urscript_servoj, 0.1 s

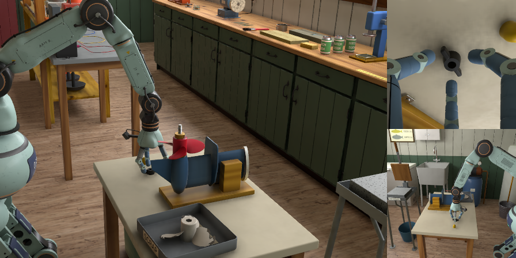R joints -1 46 104 0 23 -34, 472 12 27, 1 0 -100, 81 58 1, 50, tips 0 -33 147, 29 17 147, -29 17 147. Torso joints 283. Base. Camera 217 -1551 796, 24 90 -36, 97 -24 3
servoj([-0.0230, 0.8034, 1.8079, -0.0025, 0.3944, -0.5966])
rq_move(165)
set_thumb([0.000, -0.033, 0.147])
set_index([0.029, 0.017, 0.147])
set_middle([-0.029, 0.017, 0.147])
set_torso([0.283])
set_base([0.000, 0.000, 0.0000])

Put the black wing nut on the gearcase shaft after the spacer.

servoj([-0.0242, 0.8295, 1.7965, -0.0029, 0.3789, -0.5977])
set_middle([-0.029, 0.017, 0.146])
